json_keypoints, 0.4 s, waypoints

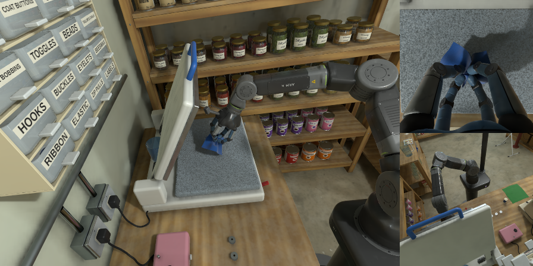R 486 -378 942, 48 1 -88, -62 -70 -34, 8, tips 0 -14 144, 13 0 143, 0 10 142, -12 -1 143. Camera 501 314 1554, 6 -77 -64, -99 3 -13
{"arm": {"points": [428.6, -378.9, 1047.6, 494.8, -368.1, 947.1, 477.1, -388.2, 937.3], "thumb": [0.0, -14.2, 144.3], "index": [13.1, 0.0, 143.2], "middle": [0.4, 10.2, 142.4], "ring": [-11.8, -1.1, 143.2]}}

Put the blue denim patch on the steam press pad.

{"arm": {"points": [453.9, -400.0, 1005.7, 517.0, -393.0, 903.3, 504.5, -407.2, 896.6], "thumb": [0.0, 3.3, 133.0], "index": [-11.8, -0.2, 126.8], "middle": [-0.3, -12.6, 125.6], "ring": [14.0, 0.1, 124.9]}}
